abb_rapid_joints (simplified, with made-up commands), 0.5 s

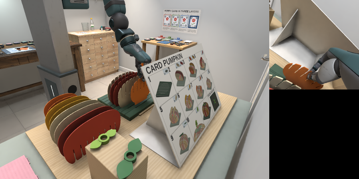R joints 102 69 89 -19 -1, -59 -611 994, -2 -6 -100, -21 -98 6, 0, tips 15 42 124, 16 54 125, 7 44 67. Torso joints 941. Base. Camera -537 -919 1246, 71 51 -47, 59 -81 1
MoveAbsJ [102.3,69.1,89.3,-19.0,-0.6], v10, fine, tool0;
g_MoveTo 0.0;
Set_thumb [14.9,41.5,124.4];
Set_index [16.3,54.4,125.1];
Set_middle [6.8,43.7,67.1];
Set_torso [940.8];
Set_base [0.0,0.0,0.0];

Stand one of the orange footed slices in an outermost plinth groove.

MoveAbsJ [102.9,70.2,89.8,-20.8,2.0], v30, fine, tool0;
Set_thumb [14.9,46.3,123.0];
Set_index [17.1,49.1,123.6];
Set_middle [6.8,43.7,67.0];
Set_base [-0.3,0.0,0.0];
